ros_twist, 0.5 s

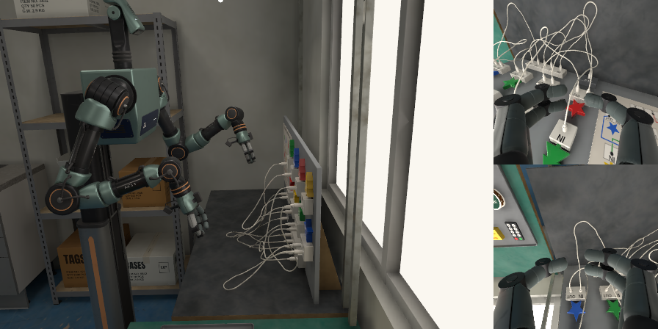R 333 -262 219, 37 0 -93, 0 100 0, 22, tips 0 -20 129, 12 19 131, -12 19 131. L 497 228 312, 31 -34 -89, -1 93 -36, 22, tips 0 20 130, 12 -19 131, -12 -19 131. Base. Camera 495 -1320 740, -1 96 -27, 100 0 -3

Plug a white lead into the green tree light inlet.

right_twist: {linear: {x: 0.000, y: 0.000, z: 0.000}, angular: {x: 0.00, y: 0.00, z: 0.00}}
right_gripper: {position: 0.022}
right_thumb: {thumb_x: 0.000, thumb_y: 0.000, thumb_z: 0.000}
right_index: {index_x: 0.000, index_y: 0.000, index_z: 0.000}
right_middle: {middle_x: 0.000, middle_y: 0.000, middle_z: 0.000}
left_twist: {linear: {x: -0.207, y: 0.046, z: -0.116}, angular: {x: 0.52, y: -0.11, z: 0.01}}
left_gripper: {position: 0.023}
left_thumb: {thumb_x: 0.000, thumb_y: 0.000, thumb_z: 0.000}
left_index: {index_x: 0.000, index_y: 0.000, index_z: 0.000}
left_middle: {middle_x: 0.000, middle_y: 0.000, middle_z: 0.000}
cmd_vel: {linear: {x: 0.000, y: 0.000}, angular: {z: 0.000}}
